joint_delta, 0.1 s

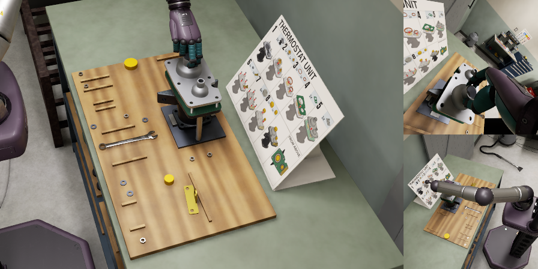R joints -48 63 -55 69 7 75 98, 610 74 1050, -2 -7 -100, -2 -100 7, 29, tips 15 24 124, 24 67 125, 5 68 125, -10 43 56, -22 42 51. Torso joints 782. Base. Camera 175 -1045 2104, 26 61 -75, 94 -35 5

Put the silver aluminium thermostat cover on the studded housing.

R499500499499498502501485t504533489i498482494m500482492r500499500l500500500 B500500500
